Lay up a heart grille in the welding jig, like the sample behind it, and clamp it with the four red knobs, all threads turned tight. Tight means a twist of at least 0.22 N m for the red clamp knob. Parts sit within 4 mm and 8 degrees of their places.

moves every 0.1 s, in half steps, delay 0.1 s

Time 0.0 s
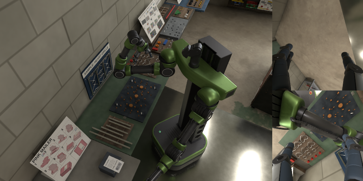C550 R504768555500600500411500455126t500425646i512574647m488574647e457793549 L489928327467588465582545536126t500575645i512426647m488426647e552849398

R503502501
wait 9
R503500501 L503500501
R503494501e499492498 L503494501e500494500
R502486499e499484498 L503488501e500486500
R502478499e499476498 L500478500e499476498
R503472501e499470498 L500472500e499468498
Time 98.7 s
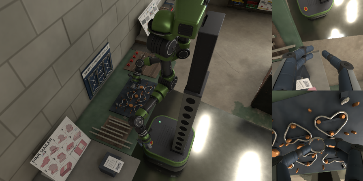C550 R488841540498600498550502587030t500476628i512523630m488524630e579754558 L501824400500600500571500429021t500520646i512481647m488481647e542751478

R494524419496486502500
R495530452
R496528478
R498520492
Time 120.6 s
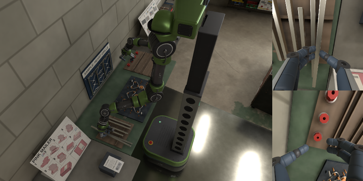C550 R468836626506600500600494497042t500470629i512529631m488529631e547749577 L433837433504600506450507413005t500511644i512489646m488489646e519754457

L595492606499550498500
L603498613499554498500
L606502616499556498500
L607502618501556497500
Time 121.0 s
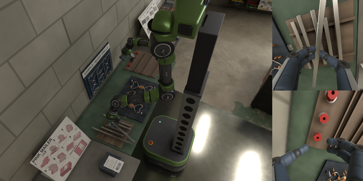C550 R468836626506600500600494497042t500470629i512529631m488529631e547749577 L449835452506600504427507432005t500511644i512489647m488489646e539753458

L607504618501556497500
L607502618502556499500
L607504618500556500500
L607504618500556500500
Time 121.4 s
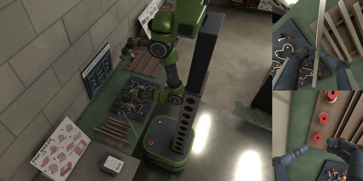C550 R468836626506600500600494497042t500470629i512529631m488529631e547749577 L468835472508600500409507460005t500511644i512489647m488489646e553750447

L607504618499556498500
L608502620501556497500
L608502620501556497500
L607502622499556498500
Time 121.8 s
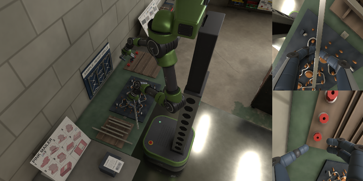C550 R468835626506600500600494497042t500470629i512529631m488529631e547749577 L487835493507600497401507493005t500511644i512489647m488489646e547748430

L606504621499556498500
L603504613499554498500
L594504604499548498500
L576510584499538498500
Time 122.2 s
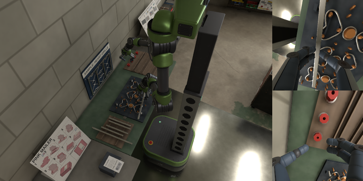C550 R468836626506600500600494497042t500470629i512529631m488529631e547749577 L504836512505600493404507526005t500511644i512489647m488489646e530750430

L558516564499528498500
L535522539501518497500t500476487i500523488
L517524518
L505518506
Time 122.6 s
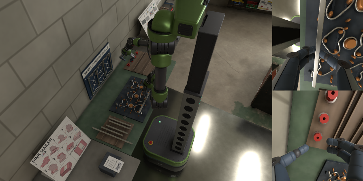C550 R468836626506600500600494497042t500470629i512529631m488529631e547749577 L514838523505600492409508541005t500511644i512489646m488489646e525752439

L501510502500500500500
hold
hold
hold
L498504501
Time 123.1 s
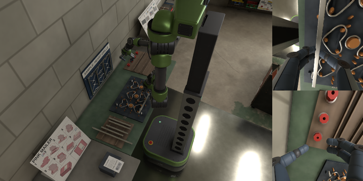C550 R468836626506600500600494497042t500470629i512529631m488529631e547749577 L514840523505600492409508541005t500511644i512489646m488489646e525753440

L496506502499500498500
L496510502
L498514501
L502514499
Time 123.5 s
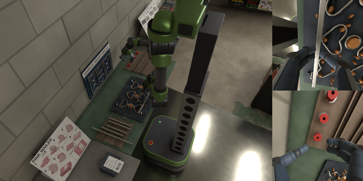C550 R468836626506600500600494497042t500470629i512529631m488529631e547749577 L513841524506600492409509542005t500511644i512489646m488489646e525753441

L504512498
L505508497
L507508497498500501500
L505510497496500502500
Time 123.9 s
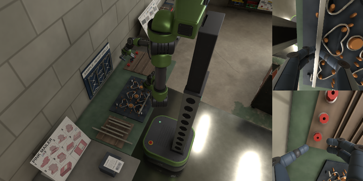C550 R468836626506600500600494497042t500470629i512529631m488529631e547749577 L514843524506600492409509541005t500511644i512489646m488489646e525753441

L504510500495500503500
L504510505
L505508506
L504510505500500500500
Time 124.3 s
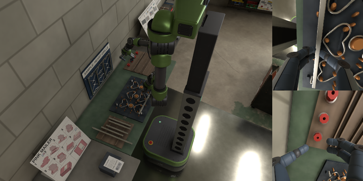C550 R468836626506600500600494497042t500470629i512529631m488529631e547749577 L514845524505599490409509541005t500511644i512489646m488489646e525753443

L503512501504500498500
L503512501
L502510499505500497500
hold
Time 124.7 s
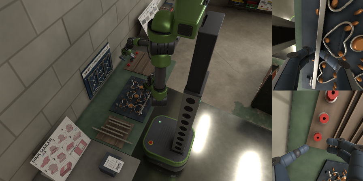C550 R468836626506600500600494497042t500470629i512529631m488529631e547749577 L514846524506599491409509541005t500512644i512489646m488489646e525753444

L501504497
hold
hold
L502504499t500482491i500518491m500517492
L502504499500500500500t500494498i500506498m500506498
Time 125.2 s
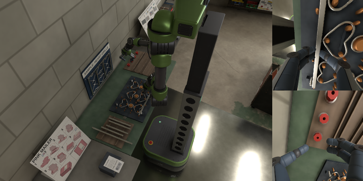C550 R468836626506600500600494497042t500470629i512529631m488529631e547749577 L514847524506600493410509542006t500512644i512489647m488489646e525753443

Lt500501500i500499500m500499500
Lt500502500i500498500m500498500
L502506499t500503500i500497500m500497500
Lt500504500i500497500m500497500
hold
Lt500504501
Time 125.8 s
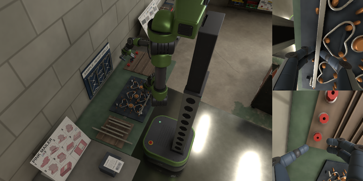C550 R468836626506600500600494497042t500470629i512529631m488529631e547749577 L514847524506600493410509542012t500514644i512485647m488485647e525753443

L501504497t500504501
hold
L501500497t500505502
L501494497
L499484498t500506502i500497500m500497500
L497470495500498500500
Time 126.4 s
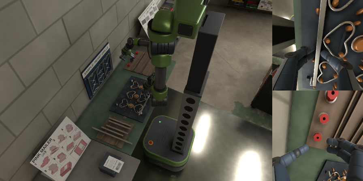C550 R468836626506600500600494497042t500470629i512529631m488529631e547749577 L514847524506600493410509542016t500518645i512484647m488484647e525753443

L490458487500492500500t500501500
L476462467500482500500
L460472448502470499500
L440484422502458499500
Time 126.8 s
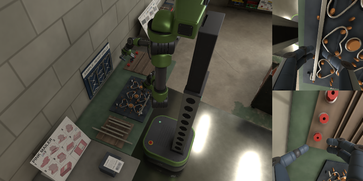C550 R468836626506600500600494497042t500470629i512529631m488529631e547749577 L512840522507600493408509538022t500521646i512481647m488481647e526752439

L423494404502446499500
L412500391501438502500
L409502383501434502500
L407502380501434502500
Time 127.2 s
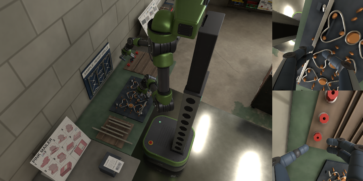C550 R468836626506600500600494497042t500470629i512529631m488529631e547749577 L500838507509600497401510509022t500521645i512481647m488481647e533750430

L407502380501434502500
L405502381499434503500
L405504381499432503500
L403502380499432503500
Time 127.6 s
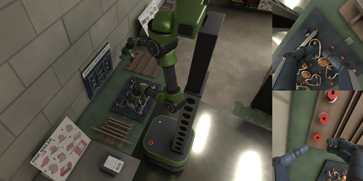C550 R468835626506600500600494497042t500470629i512529631m488529631e547749577 L484838486510599502405510470022t500521645i512481647m488481647e549748433

L405502379499432503500
L405502379497434503500
L405502381497434503500
L411502387497438503500
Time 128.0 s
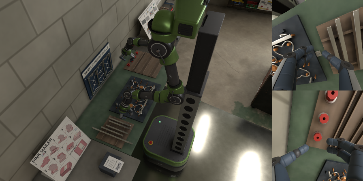C550 R468836626506600500600494497042t500470629i512529631m488529631e547749577 L467838466508600506425510434022t500521645i512481647m488481647e552750450

L421502400499444503500
L437502421498458501500
L456502443498470501500
L473506466498482501500
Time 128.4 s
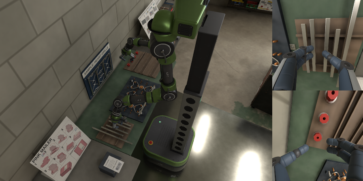C550 R468836626506600500600494497042t500470629i512529631m488529631e547749577 L453838449505600508451509413022t500521645i512481647m488481647e540753458

L489512485
L496510495
hold
hold
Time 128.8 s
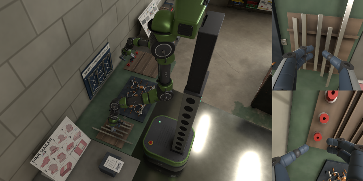C550 R468836626506600500600494497042t500470629i512529631m488529631e547749577 L449840444504600508458509409022t500521645i512481647m488481647e536754458

hold
L502502504498500501500t500498499i500503499m500502499
L503502507t500493498i500507498m500506498
L503508507t500497499i500503499m500502499
L503516505t500493498i500506498m500506499
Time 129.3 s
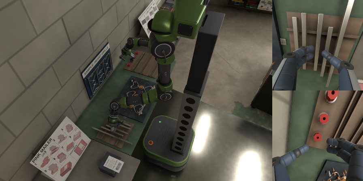C550 R468836626506600500600494497042t500470629i512529631m488529631e547749577 L449840445503600507458508409018t500519645i512484646m488483646e536754458

L502524504501500502500t500502501i500497501m500498501
L503528501
L502526499
L500522500t500498501i500503501m500503501
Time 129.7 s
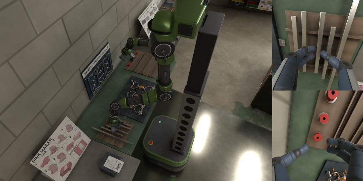C550 R468836626506600500600494497042t500470629i512529631m488529631e547749577 L450843446503600507458508409015t500517645i512485646m488485646e535754458

L500516500i500505500
Lt500496501m500505500
L502506499t500495500i500506499m500506499
Lt500499500i500503500m500506500
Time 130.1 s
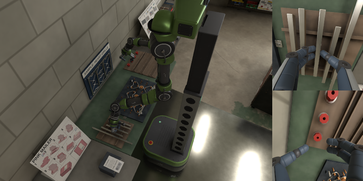C550 R468836626506600500600494497042t500470629i512529631m488529631e547749577 L449846446503600507458508409010t500515646i512487647m488487647e534754458

Lt500495497i500504498m500504498
Lt500485493i500511495m500511495
Lt500476487i500517491m500517491
Lt500476487i500518491m500518491
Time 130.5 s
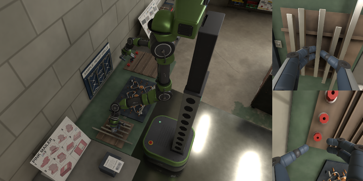C550 R468836626506600500600494497042t500470629i512529631m488529631e547749577 L450846446503600507458508409007t500513645i512489646m488489646e534754458

hold
hold
L502492499
L503482501
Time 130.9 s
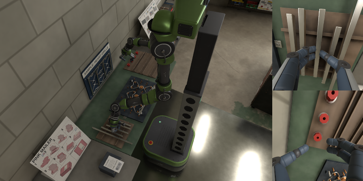C550 R468836626506600500600494497042t500470629i512529631m488529631e547749577 L450846446503600507458508409006t500512644i512489646m488489646e534754458

L508466512
L515454528
L529458557
L541470585
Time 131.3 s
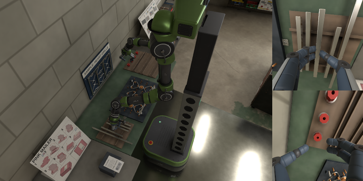C550 R468836626506600500600494497042t500470629i512529631m488529631e547749577 L451840449503600507458508409006t500512644i512489646m488489646e537754458

L554486612
L562496630
L567502641
L570502646
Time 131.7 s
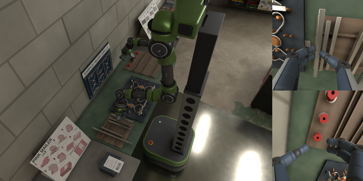C550 R468836626506600500600494497042t500470629i512529631m488529631e547749577 L460837468502600507458507409006t500512644i512489646m488489646e542753453

L570502646
L570502646
L570504646
L570504648
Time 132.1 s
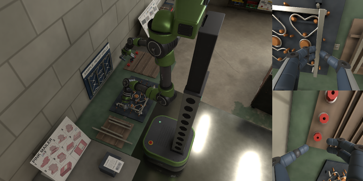C550 R468836626506600500600494497042t500470629i512529631m488529631e547749577 L472837494502600506458506409006t500512644i512489646m488489646e537753448

L570502648
L570502648
L570502648
L570502648
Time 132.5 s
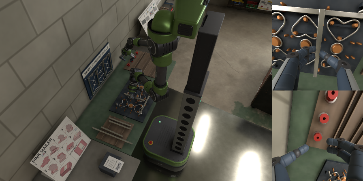C550 R468836626506600500600494497042t500470629i512529631m488529631e547749577 L484837519502600507458507409006t500512644i512489646m488489646e527754456

L570502648
L570502646t500478489i500519491m500519491
L566502639
L561502628
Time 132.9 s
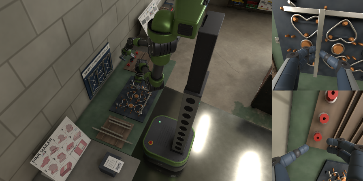C550 R468836626506600500600494497042t500470629i512529631m488529631e547749577 L496838545502600507458507409006t500512644i512489646m488489646e521753475

L550512603
L537524575
L522530543
L511528519
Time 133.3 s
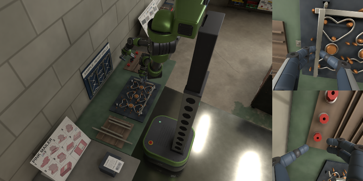C550 R468836626506600500600494497042t500470629i512529631m488529631e547749577 L504840562502600507458507409006t500512644i512489646m488489646e520746496

L504518505
hold
hold
hold
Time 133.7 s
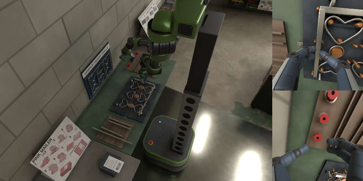C550 R468836626506600500600494497042t500470629i512529631m488529631e547749577 L505843564503600507458508409006t500512644i512489646m488489646e520743502

L496502500502502499500
L494502501
L492504502503502501500
L496506500
L497510499
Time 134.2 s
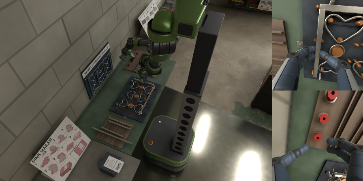C550 R468836626506600500600494497042t500470629i512529631m488529631e547749577 L504844564503600508458508410006t500512644i512489646m488489646e520743502

L500512500
L500514500
L501516497
L501514497
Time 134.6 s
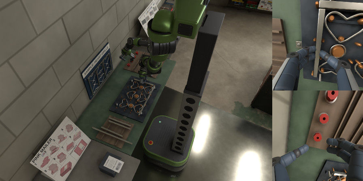C550 R468836626506600500600494497042t500470629i512529631m488529631e547749577 L504845564503600508457509410006t500512644i512489646m488489646e520743503

L501512497
L504506498
L507502497
L508502494
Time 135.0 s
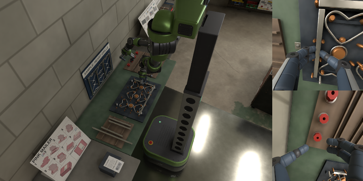C550 R468836626506600500600494497042t500470629i512529631m488529631e547749577 L504847564502600508457509410005t500512644i512489646m488489646e519742504

L508502494
L506502495
hold
hold
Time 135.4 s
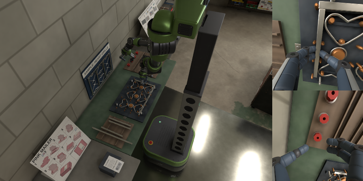C550 R468836626506600500600494497042t500470629i512529631m488529631e547749577 L505847564502600509457509410006t500512644i512489646m488489646e520742503

Lt500484493i500515494m500515493
L503504497t500494498i500505498m500505498
Lt500501500i500499500m500499500
Lt500502500i500498500m500498500
Lt500504500i500497500m500497500
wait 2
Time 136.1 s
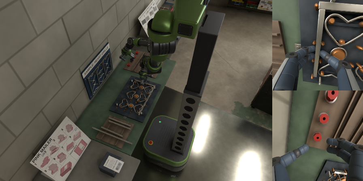C550 R468836626506600500600494497042t500470629i512529631m488529631e547749577 L505847564502600508457509410010t500514644i512486647m488486647e520742504

L501504497t500503501
Lt500504501
hold
L501500497t500504501
L501494497t500504501
L500484496
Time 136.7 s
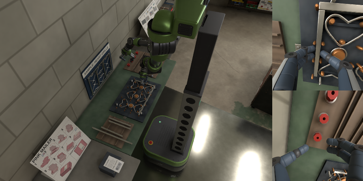C550 R468836626506600500600494497042t500470629i512529631m488529631e547749577 L505847564502600508457509410014t500516644i512485647m488485647e520742504

L496468491t500500501i500499500m500498500
L491456480i500498500
L480460456
L466472432m500499500
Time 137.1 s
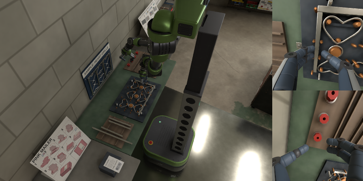C550 R468836626506600500600494497042t500470629i512529631m488529631e547749577 L504842562502600508457509410017t500518645i512484647m488484647e520745498

L450488402t500501500i500499500
L438496381
L432500366
L429502361
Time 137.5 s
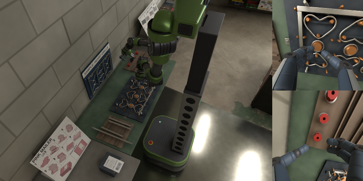C550 R468836626506600500600494497042t500470629i512529631m488529631e547749577 L496838548503600509457509410018t500518645i512483647m488483647e521752480

L428502359
L428502359
L428502359498500501500
L428502359
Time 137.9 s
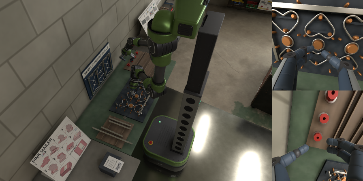C550 R468836626506600500600494497042t500470629i512529631m488529631e547749577 L484838524503600509457509410019t500519645i512483647m488483647e524754461

L426502358
L426502358
L427502360
L427504360
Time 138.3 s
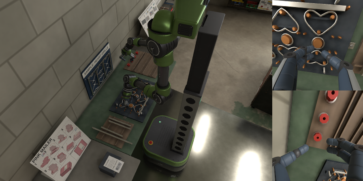C550 R468836626506600500600494497042t500470629i512529631m488529631e547749577 L471838499504600509457509410019t500519645i512483647m488483647e532754451

L427504360
L427504360
L426502358496500502500
L427502360
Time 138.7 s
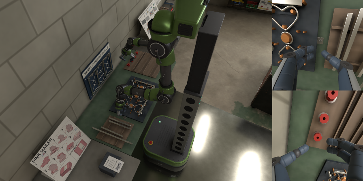C550 R468836626506600500600494497042t500470629i512529631m488529631e547749577 L458838475504600509457510410019t500519645i512483647m488483647e538753453

L430502367
L436502380
L449502403
L460504428
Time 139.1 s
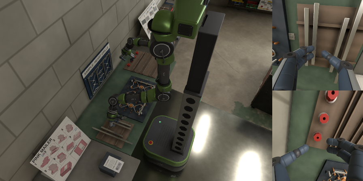C550 R468836626506600500600494497042t500470629i512529631m488529631e547749577 L446838452504600508457509410019t500519645i512483647m488483647e533754458

L476508458
L489512481
L497510495
hold
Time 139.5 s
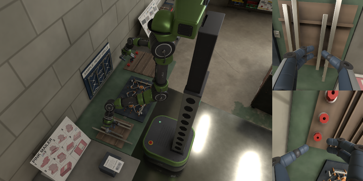C550 R468836626506600500600494497042t500470629i512529631m488529631e547749577 L440839442504600508457509410019t500519645i512483647m488483647e527754458

hold
hold
L503510501493502503500
L505516502487504506500
L506522504487504506500
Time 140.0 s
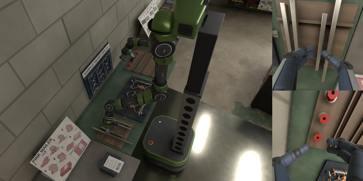C550 R468836626506600500600494497042t500470629i512529631m488529631e547749577 L440840442503600506457507410019t500519645i512483647m488483647e527754458

L505522502491504504500
L503520501
L502514499
L503510501
